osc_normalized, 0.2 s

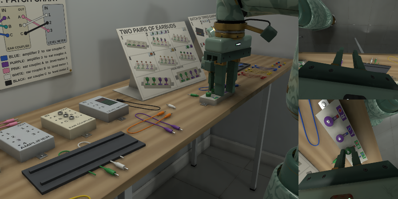R 415 -14 43, -1 1 -100, -85 52 1, 19. L 308 426 190, -1 0 -100, 45 89 0, 29. Base. Camera 211 1090 405, 38 -86 -35, -92 -40 0

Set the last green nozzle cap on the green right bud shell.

[-0.002, -0.001, 0.000, -0.004, 0.012, -0.668, 0.81, 0.000, 0.000, 0.000, 0.000, 0.000, 0.000, 0.47, 0.000, 0.000, 0.000]
